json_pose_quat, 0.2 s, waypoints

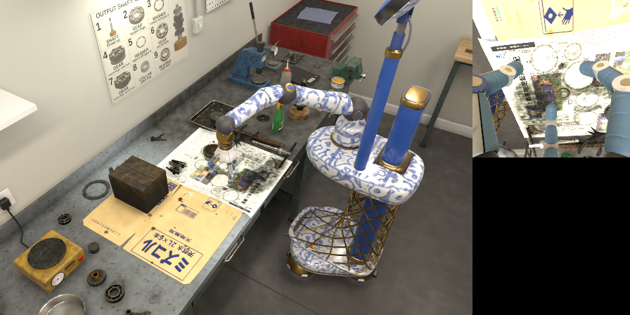R 385 530 132, 0 2 -100, 85 -53 -1, 81, tips 0 -48 146, 42 25 146, -42 24 147. Base. Camera -315 1468 1248, 43 -62 -66, -82 -57 1
{"arm": {"position": [0.385, 0.530, 0.132], "rotation": [0.008, -0.875, -0.484, -0.002], "gripper": 0.081, "thumb": [0.000, -0.048, 0.146], "index": [0.042, 0.025, 0.146], "middle": [-0.042, 0.024, 0.147]}, "base": [0.000, 0.000, 0.000]}

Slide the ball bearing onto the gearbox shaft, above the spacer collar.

{"arm": {"position": [0.385, 0.531, 0.132], "gripper": 0.082, "thumb": [0.000, -0.049, 0.146], "index": [0.043, 0.025, 0.146], "middle": [-0.043, 0.024, 0.146]}, "base": [0.000, 0.007, 0.000]}
